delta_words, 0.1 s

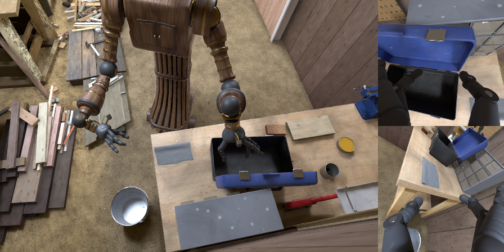R -287 1196 501, 89 34 -29, 4 -70 -71, 76, tips 0 -47 145, 23 103 129, 0 46 147, -23 103 129. L 233 1001 351, 20 79 -58, -98 15 -13, 75, tips 0 47 145, 23 -102 129, 0 -46 147, -23 -102 129. Camera 1323, 3 90 44, 100 -4 0

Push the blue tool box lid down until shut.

R left 1 tipaway 0 open 1t500500500i500500500m500500500r500500500 L right 42 up 29 near 19 tipnear 4 ccw 15 tipleft 3 open 1t500500500i500500500m500500500r500500500
